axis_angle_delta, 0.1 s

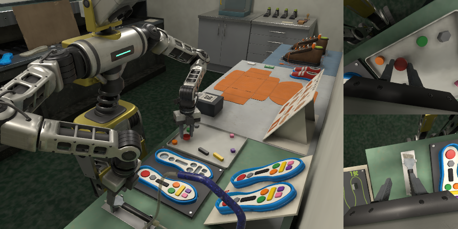R 326 -306 926, -29 -3 -96, -8 100 0, 50. L 279 177 836, 0 0 -100, 65 76 0, 34. Base. Camera 756 -665 1512, -47 72 -51, 84 55 -1

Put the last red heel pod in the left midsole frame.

right position: 0.0 0.0 0.0
left position: 0.0 -1.8 2.2; rotation: 0.23 0.02 -0.97 1.8; gripper: 2.9
base: 0.0 0.0 0.0
